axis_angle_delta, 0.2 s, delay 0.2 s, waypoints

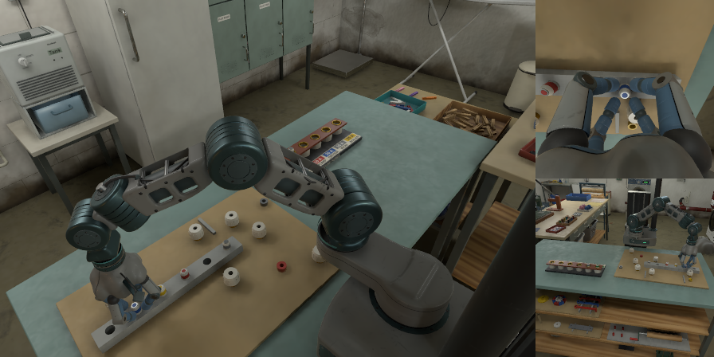R 503 394 65, 0 0 -100, 72 70 0, 30, tips 0 -25 157, 24 0 157, 0 24 157, -24 0 157. Base. Camera -34 474 771, 56 -54 -64, -72 -69 -4

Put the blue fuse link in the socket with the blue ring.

position: 0.0 0.0 -0.3; rotation: 1.00 -0.01 -0.07 0.4; gripper: 2.1; thumb: 0.0 0.5 -0.1; index: -0.6 0.0 -0.2; middle: 0.0 -0.6 -0.2; ring: 0.6 0.0 -0.2
base: 0.0 0.0 0.0
